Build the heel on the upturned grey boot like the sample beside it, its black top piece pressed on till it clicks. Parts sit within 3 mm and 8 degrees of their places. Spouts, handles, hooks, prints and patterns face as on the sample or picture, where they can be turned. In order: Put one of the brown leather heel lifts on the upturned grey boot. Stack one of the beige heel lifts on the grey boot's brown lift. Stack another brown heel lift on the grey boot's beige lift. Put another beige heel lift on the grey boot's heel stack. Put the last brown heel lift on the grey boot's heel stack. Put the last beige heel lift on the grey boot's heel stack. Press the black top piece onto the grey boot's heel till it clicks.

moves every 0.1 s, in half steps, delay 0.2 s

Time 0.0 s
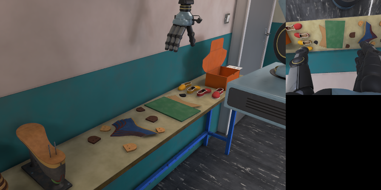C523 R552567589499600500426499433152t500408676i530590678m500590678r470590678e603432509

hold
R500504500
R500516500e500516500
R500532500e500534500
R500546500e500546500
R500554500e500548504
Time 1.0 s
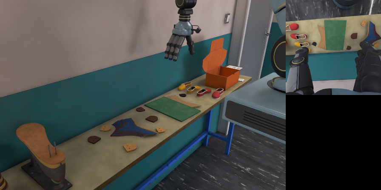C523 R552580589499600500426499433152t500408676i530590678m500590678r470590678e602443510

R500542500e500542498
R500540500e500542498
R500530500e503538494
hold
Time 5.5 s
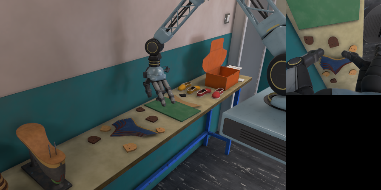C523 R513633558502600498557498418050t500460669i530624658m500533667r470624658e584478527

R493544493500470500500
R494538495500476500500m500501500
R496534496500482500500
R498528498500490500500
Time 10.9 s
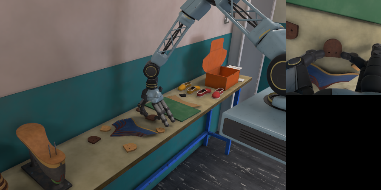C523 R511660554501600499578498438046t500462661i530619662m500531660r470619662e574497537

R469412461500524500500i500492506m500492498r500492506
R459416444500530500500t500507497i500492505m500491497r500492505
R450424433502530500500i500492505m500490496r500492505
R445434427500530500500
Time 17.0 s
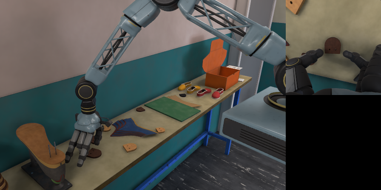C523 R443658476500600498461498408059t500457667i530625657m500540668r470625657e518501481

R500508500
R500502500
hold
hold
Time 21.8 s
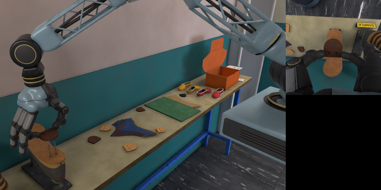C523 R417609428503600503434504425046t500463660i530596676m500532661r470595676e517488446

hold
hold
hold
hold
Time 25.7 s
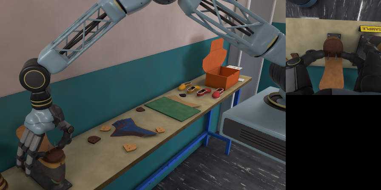C523 R421626425502600502434503425046t500462660i530596676m500532661r470595676e514493445

hold
hold
Rt500507498i500499500m500492498r500499500
Rt500503499m500496499
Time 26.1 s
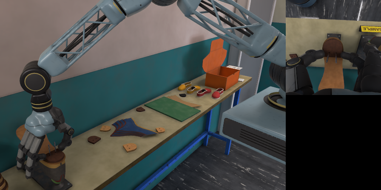C523 R421628425502600502434503425046t500462660i530595676m500532660r470595676e513494445

R502496500t500500501i500501500m500500501r500501500
R502488502i500501500m500501500r500501500
R500474502t500499501
R500460500t500497503i500503498m500503500r500503498
R502446500t500495507i500516491m500507507r500516491
R506438505500498500500t500497505i500520488r500522487
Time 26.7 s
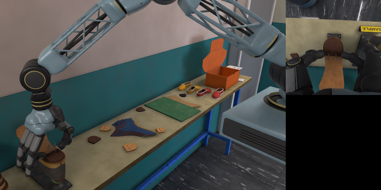C523 R421625425502600502434503425047t500462661i530596676m500532660r470596676e514493445

R515442515500492500500t500499501r500520488
R528454527500484500500t500499500i500515489r500515489
R546468546500474500500t500500499i500511492r500508493
R563480562498468500500t500501499r500505495
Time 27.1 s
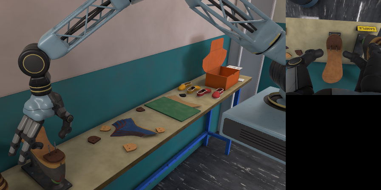C523 R423613426502600502436503424058t500458666i530613666m500539667r470615665e519486447

R573496575498466498500r500504496
R577510579498464498500t500501499i500501499
R577522577498462498500i500502498r500505496
R579526578498462500500r500505496
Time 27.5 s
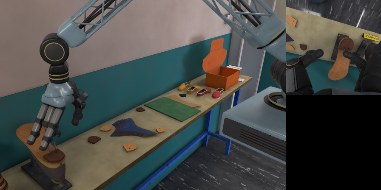C523 R434609439501600502453502412057t500458665i530623659m500539667r470620662e528476456

R577532577498462500500i500503497r500505496
R575538577498462500500r500502498
R574546573498462498500
R572550571498464498500
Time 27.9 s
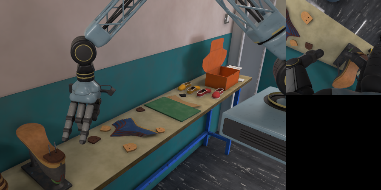C523 R451615455500600501480501402057t500459665i530622659m500539667r470624658e537470469

R570554571498464498500
R568558569498462500500
R564564564498462500500e511520551
R561570560498464500500e503526551
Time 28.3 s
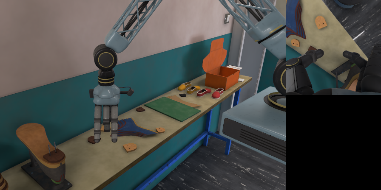C523 R465625470500600500508500400057t500459665i530622659m500539667r470625657e542470482

R550576549500466498500e493536550
R540576540500468498500e488542545
R526566524500476500500e483540531
R515554513500486500500e480532516
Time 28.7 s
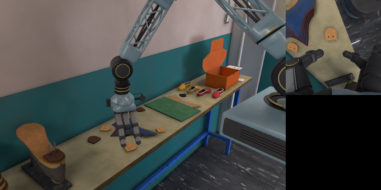C523 R478640483501600499534499406057t500459665i530622659m500539667r470625657e543476493

R507538507500494500500e481524506
R502526502
R500510500
hold
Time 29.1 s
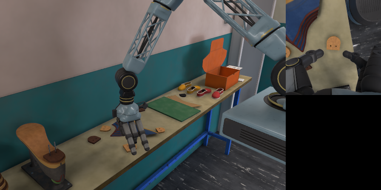C523 R482652487501600498546498411057t500459665i530622659m500539667r470625657e540484498

hold
R502508498500502500500
R502518498500504500500
R502528498500504500500
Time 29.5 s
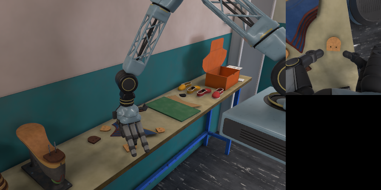C523 R482653487501600499546498411057t500459665i530622659m500539667r470625657e539485498

R502532498500504500500
R502530498
R502522500
R502514500
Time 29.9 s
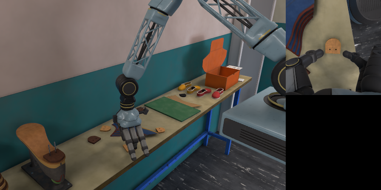C523 R482658487501600498543498410057t500459665i530622659m500539667r470625657e536488498

R500508500
hold
hold
hold
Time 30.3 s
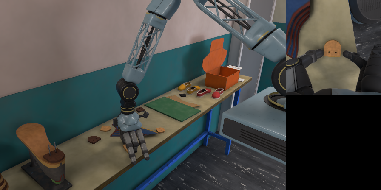C523 R482662486501600498543498410057t500459665i530622659m500539667r470625657e533490498

R500504500t500502497i500502498m500498497
R500508500t500505493m500495493
R500510500
Ri500503497m500496496
Rm500496498
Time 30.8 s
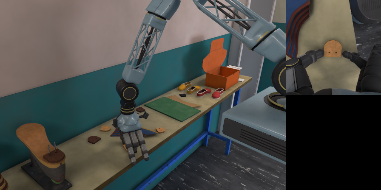C523 R482663486501600499543498410053t500461662i530622660m500537665r470625657e533491497

Rt500499504m500499500
Rt500499506i500501499m500496499r500496504
Ri500499501r500493506
Rt500504499i500498502m500494498r500493506
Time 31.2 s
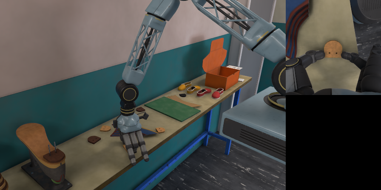C523 R482664486501600499543498410046t500463657i530621660m500533660r470625657e533491497

R502500500t500505496i500498501
R502490500t500505495i500498501r500495503
R500476500i500499501m500496499r500496503
R500456498500504500500i500495504m500495499r500495503
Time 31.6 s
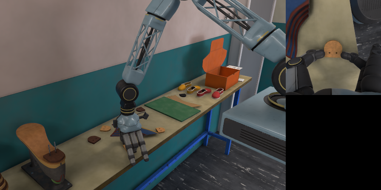C523 R482663486501600499543498410045t500463661i530618663m500532660r470618663e533491497

R499436494500510500500i500493505m500494498r500494504
R494420481500520500500t500504498i500496503m500493498r500493505
R489410467500528500500i500497502m500492497r500492505
R481408450502532500500t500505498i500495503m500491497r500492505
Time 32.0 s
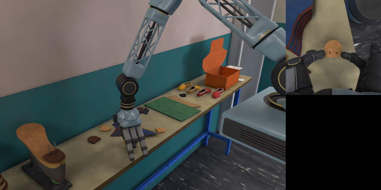C523 R482655486501600499540499408044t500464658i530614666m500532660r470612666e537485497

R473414439502534500500
R466422431502534500500t500506498i500494504m500490497r500493503
R458430428500534500500t500506497i500493504r500494503
R451436423500534500500i500493504r500494503
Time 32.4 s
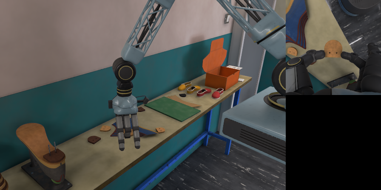C523 R479636476500600500519500402044t500464658i530608670m500532660r470604672e544472486

R445442423500534500500
R441450422502534498500i500496502r500497502
R435454426502534500500
R428460427502534500500i500497501r500498501
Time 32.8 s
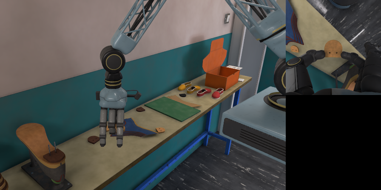C523 R469622460500600500493500400044t500464658i530601674m500532661r470597675e544466473

R424464429500534500500
R418468432500534500500i500497501r500499500
R416474436502534500500i500497501
R411480440502534500500
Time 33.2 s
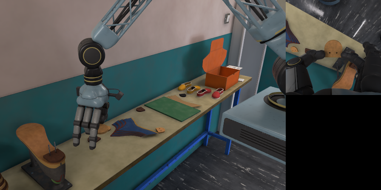C523 R454613445501600501468501405044t500464658i530598675m500532661r470595677e538467461

R409486443502534502500
R414494456502530502500
R425502463500526500500
R440510476500518500500
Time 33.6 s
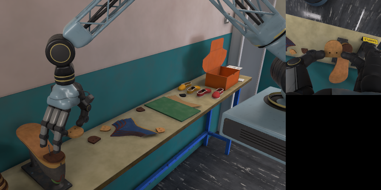C523 R436609431502600502445503416044t500464658i530595676m500532661r470595676e528475451

R457516486500510502500
R477518492
R492516499
R500510502
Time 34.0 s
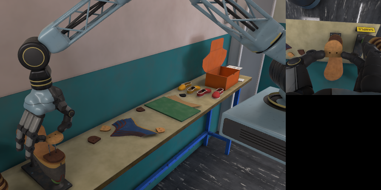C523 R423610425503600502434503425044t500464658i530595676m500532661r470595676e519485446

hold
hold
hold
hold
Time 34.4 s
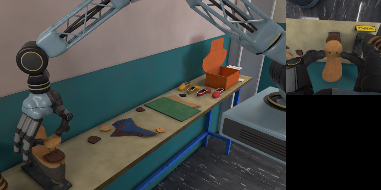C523 R421613425502600502434503425044t500464658i530595676m500532661r470595676e518486445

R502502502493502505500
R502504504489502509500
R503506506489500505500
R502510500496500502500
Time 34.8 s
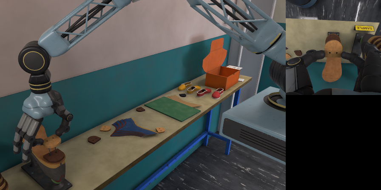C523 R421613425499600499433499426044t500464658i530595676m500532661r470595676e519486446

R500514498
R500512498500500500500
R502510502
R500510502
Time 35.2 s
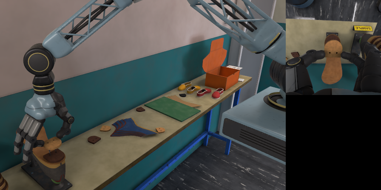C523 R422615425498600496433496426044t500464658i530595676m500532661r470595676e519485449

R500510500
R500510500
R502510500
R500510500
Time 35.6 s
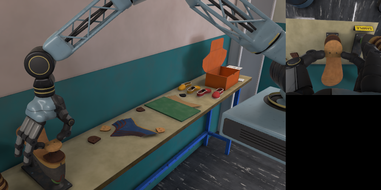C523 R422618425498600496433496426044t500464658i530595676m500532661r470595676e518486449

R500510500
R500512500
R502512500
R502512500
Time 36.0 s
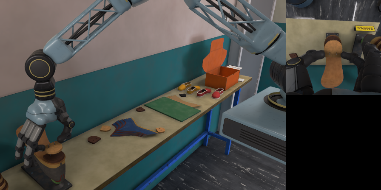C523 R421620425498600496433496426044t500464658i530595676m500532661r470595676e518488449

R500510500
R500510500
R500510500
R500512500
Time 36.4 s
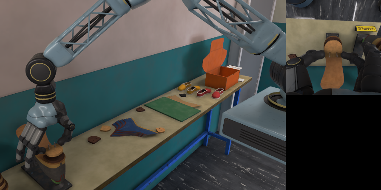C523 R422622425498600496433496426044t500464658i530595676m500532661r470595676e517489449

R500512500
R500510500
R502510500
R502510500
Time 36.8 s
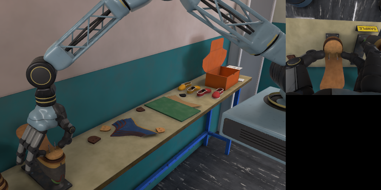C523 R421625425498600496433496426044t500464658i530595676m500532661r470595676e516490449

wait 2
Rt500503499m500495499
R500502500t500500501m500499500
R500498500m500501500
R502492500t500499501
R502478500t500499502m500502500
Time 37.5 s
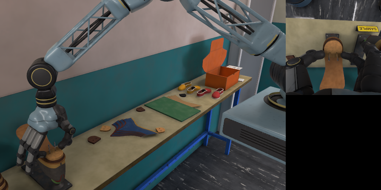C523 R421626425498600496433495426045t500464658i530595676m500532661r470595676e515491449

R502462502t500496506i500510495m500506504r500510495
R499448506i500519489r500519490
R503442510t500498503i500520488m500504504r500520488
R508444527t500500499i500519487r500516489
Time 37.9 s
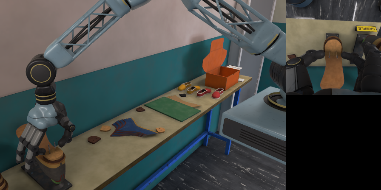C523 R422622425498600496433496426048t500462660i530596676m500534661r470596676e517488449

R512452545i500513490r500511491
R519468572r500510492
R524482591t500500499i500505496e526476541
R527494601500498498500i500503498e522484544
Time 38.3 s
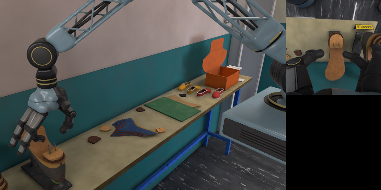C523 R423610431497600496433495426054t500460663i530619661m500538665r470617663e522482452

R527504603500496498500
R529518603502492498500r500501499
R527526603502490500500
R527534597502490500500
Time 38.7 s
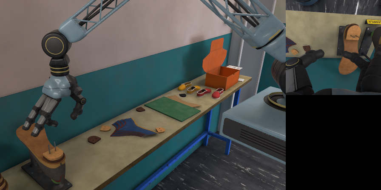C523 R428609451498600496435496425054t500461662i530625657m500538665r470624658e527478462

R525538597502490498500
R526546593502490498500
R524552591502490498500
R524560585502490500500
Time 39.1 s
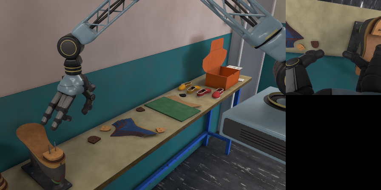C523 R433615472499600497440497420054t500461662i530625657m500538665r470625657e529480473

R521568578502492500500
R520576570
R516582562
R514582547
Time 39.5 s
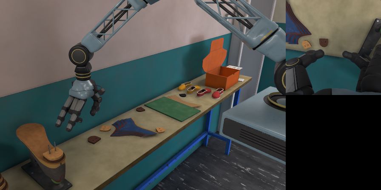C523 R438628490499600498446498416054t500460662i530625657m500538665r470625657e528486484

R509578533
R504566518
R503552508
R502536502
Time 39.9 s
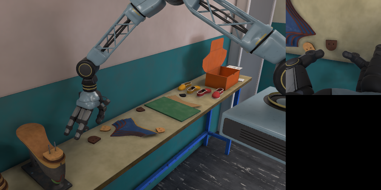C523 R441645501500600498446498416054t500460662i530625657m500538665r470625657e525497491

R500522500
R500510500
hold
hold
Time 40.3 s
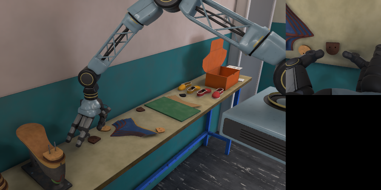C523 R441654502499600499446498416054t500460662i530625657m500538665r470625657e522502492

hold
R502508500
R502518500
R502528500
